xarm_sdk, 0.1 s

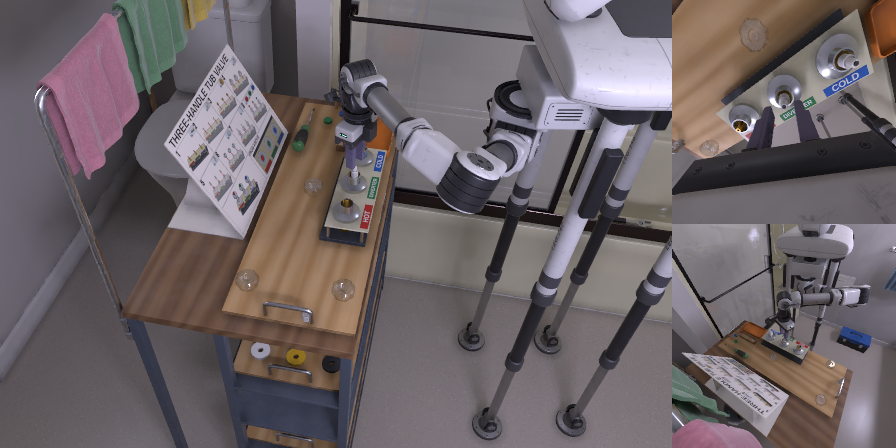R 595 -20 151, 0 0 -100, -55 -84 0, 29. Camera 663 1103 1096, -2 -69 -72, -100 1 2
arm.set_servo_cartesian([594.8, -20.3, 151.3, -180.0, 0.0, -33.1])
arm.set_gripper_position(226)

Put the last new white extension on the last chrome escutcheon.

arm.set_servo_cartesian([594.7, -20.3, 151.3, -180.0, 0.0, -4.6])
